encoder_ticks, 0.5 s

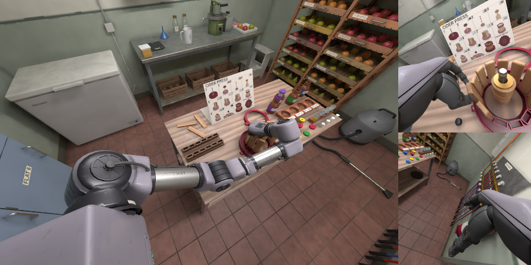R joints 32 93 125 89 -85 35, 423 -451 501, 0 0 -100, 100 0 0, 96, tips 15 -12 123, 26 105 124, 5 106 125, -16 106 122, -40 102 103. L joints 49 -7 55 -43 -102 102, 645 317 198, 20 3 -98, 22 -97 2, 14, tips 15 -26 124, 22 -65 125, 5 -44 63, -12 -43 56, -28 -40 51. Torso joints 785. Base. Head 65 54. Camera 190 66 789, 24 53 -81, 91 -42 0
2413,3102,3469,3064,1086,2447,96,15,-12,123,26,105,124,5,106,125,-16,106,122,-40,102,103,2601,1968,2678,1555,884,3207,14,15,-26,124,22,-65,125,5,-44,63,-12,-43,56,-28,-40,51,785,0,0,2048,2793,2664

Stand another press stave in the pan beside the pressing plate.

2413,3102,3469,3065,1087,2447,96,15,-12,123,26,105,124,5,106,125,-16,106,122,-40,102,103,2597,1968,2660,1555,895,3217,0,17,-38,121,21,-54,122,5,-45,63,-12,-42,57,-28,-40,51,785,0,0,2048,2793,2664
